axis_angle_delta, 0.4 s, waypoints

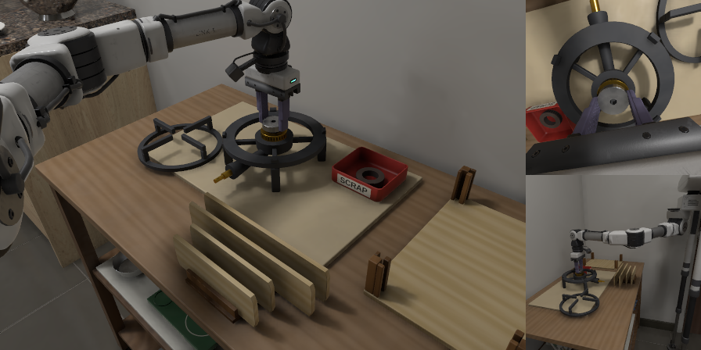R 825 216 878, 0 0 -100, -1 100 0, 46. Base. Camera 242 -353 1329, 56 59 -59, 70 -71 -5

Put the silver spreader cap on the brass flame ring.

position: 0.0 0.0 -0.1; rotation: -0.01 0.01 -1.00 49.7; gripper: 3.6
base: 0.0 0.0 0.0
